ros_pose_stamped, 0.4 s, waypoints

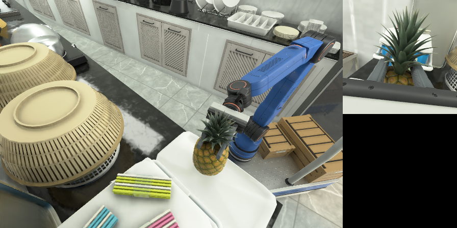R 814 304 217, 66 75 -7, 75 -66 0, 51. Camera 978 541 651, -13 -67 -74, -99 16 3
pose: {position: {x: 0.8137, y: 0.3038, z: 0.2169}, orientation: {x: -0.669, y: -0.299, z: -0.620, w: 0.280}}
gripper: {position: 0.0513}

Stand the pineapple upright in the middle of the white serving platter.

pose: {position: {x: 0.7877, y: 0.3486, z: 0.1925}, orientation: {x: -0.658, y: -0.328, z: -0.606, w: 0.303}}
gripper: {position: 0.0436}
